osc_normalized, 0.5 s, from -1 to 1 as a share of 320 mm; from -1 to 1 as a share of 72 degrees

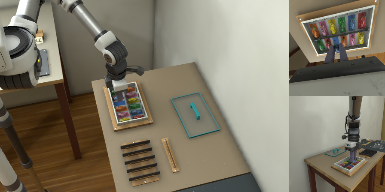R 549 58 50, 0 0 -100, -9 -100 0, 16. Base. Camera 303 -786 1071, 25 60 -76, 93 -38 0

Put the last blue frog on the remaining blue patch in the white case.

[0.000, 0.006, -0.034, 0.000, 0.000, -0.019, 0.75, 0.000, 0.000, 0.000]
